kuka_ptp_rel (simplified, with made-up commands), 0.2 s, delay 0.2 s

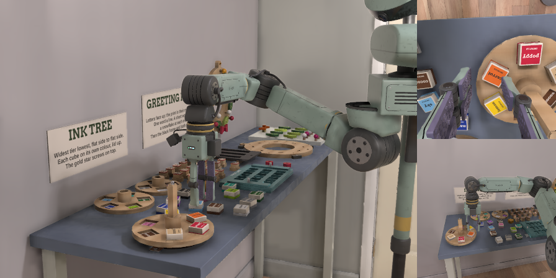R joints 39 109 -79 112 -68 92 95, 632 158 85, 1 1 -100, 33 95 1, 42. Torso joints 559. Camera 445 1316 450, 14 -97 -19, -99 -14 0

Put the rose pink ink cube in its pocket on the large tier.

PTP_REL {A1 6.50, A2 -0.92, A3 0.85, A4 0.65, A5 -0.59, A6 0.75, A7 -3.67}
